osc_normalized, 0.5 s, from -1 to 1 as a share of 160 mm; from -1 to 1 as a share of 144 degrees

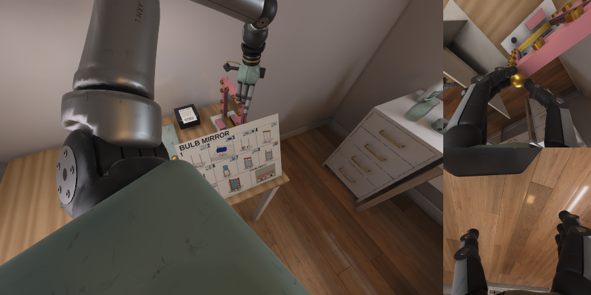R 92 -350 371, 0 -12 -99, 100 4 -1, 126, tips 0 -79 143, 23 77 145, 0 78 144, -23 78 145. L 561 428 1055, 1 0 -100, 89 46 1, 21, tips 0 21 145, 23 -9 146, 0 -18 146, -23 -90 140. Base. Head 49 53. Camera 103 58 1486, 40 45 -80, 75 -66 0

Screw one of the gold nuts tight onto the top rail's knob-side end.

[0.000, 0.000, 0.000, 0.000, 0.000, 0.000, -1.00, 0.000, 0.000, 0.000, 0.000, 0.000, 0.000, 0.000, 0.000, 0.000, 0.000, 0.000, 0.000, -0.037, 0.013, -0.001, 0.000, 0.000, -0.411, 0.90, 0.000, 0.000, 0.000, 0.000, 0.000, 0.000, 0.000, 0.000, 0.000, 0.000, 0.000, 0.000, 0.000, 0.000, 0.000, 0.000, 0.000]
